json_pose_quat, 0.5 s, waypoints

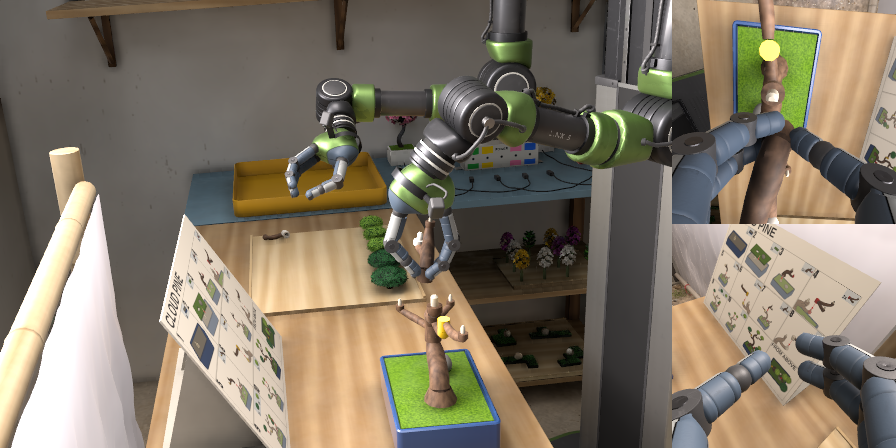R 537 -205 283, 79 41 -45, 54 -82 20, 19, tips 0 -19 145, 12 17 147, -12 17 147. L 520 183 265, 1 0 -100, 93 -36 1, 8, tips 0 12 143, 12 -8 145, -12 -18 147. Base. Camera 1070 1118 734, -38 -86 -34, -90 43 -6
{"right": {"position": [0.537, -0.205, 0.283], "rotation": [0.067, -0.800, -0.292, -0.520], "gripper": 0.019, "thumb": [0.000, -0.019, 0.145], "index": [0.012, 0.017, 0.147], "middle": [-0.012, 0.017, 0.147]}, "left": {"position": [0.520, 0.183, 0.265], "rotation": [0.001, 0.825, 0.565, 0.004], "gripper": 0.008, "thumb": [0.000, 0.012, 0.143], "index": [0.012, -0.008, 0.145], "middle": [-0.012, -0.018, 0.147]}, "base": [0.000, 0.000, 0.000]}

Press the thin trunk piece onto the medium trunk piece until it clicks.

{"right": {"position": [0.538, -0.205, 0.282], "thumb": [0.000, -0.019, 0.146], "index": [0.012, 0.016, 0.147]}, "left": {"position": [0.519, 0.183, 0.263], "rotation": [0.001, 0.826, 0.564, 0.003], "gripper": 0.000, "thumb": [0.000, -0.010, 0.133], "index": [0.012, 0.005, 0.139], "middle": [-0.012, 0.012, 0.131]}}
